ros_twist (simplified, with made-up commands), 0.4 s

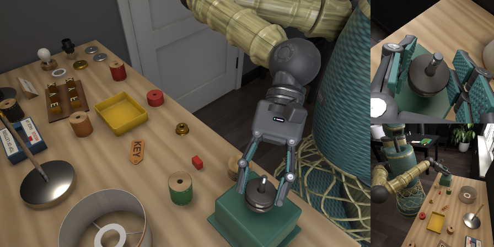R 421 394 142, 24 77 -59, 95 -30 -1, 51. Camera 495 660 547, 12 -71 -69, -99 -12 -6

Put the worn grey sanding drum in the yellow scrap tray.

twist: {linear: {x: 0.002, y: 0.000, z: 0.156}, angular: {x: 0.00, y: 0.00, z: 0.00}}
gripper: {position: 0.041}
